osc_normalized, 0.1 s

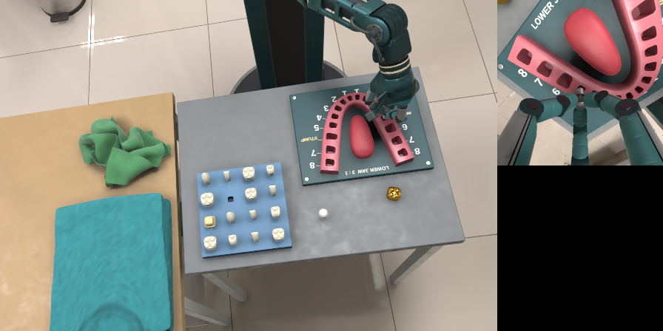R 333 245 87, -2 1 -100, -91 -41 1, 9, tips 0 -12 152, 11 7 152, -10 6 152. Base. Camera 868 64 1110, -36 -13 -92, -3 99 -12

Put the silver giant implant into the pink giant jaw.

[0.000, 0.000, -0.033, 0.000, 0.000, 0.000, 1.00, 0.000, 0.000, 0.000, 0.000, 0.000, 0.000, 0.000, 0.000, 0.000, 0.000, 0.000, 0.000]
